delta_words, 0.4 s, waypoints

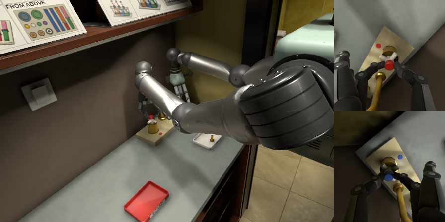R 11 544 1049, 2 100 1, 39 0 -92, 13, tips 0 -18 144, 23 86 142, 0 13 146, -23 85 143. L -127 543 866, 1 100 -1, -99 1 13, 14, tips 0 17 143, 23 -91 138, 0 -14 145, -23 -91 138. Base. Camera 664, -5 51 86, 100 9 0

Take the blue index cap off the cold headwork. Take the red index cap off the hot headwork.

R up 1 tipaway 0 close 13t500529483i500503498m500455468r500504498 L right 1 up 10 tipaway 0 close 14t500471483i500511506m500543470r500511506 B500500500
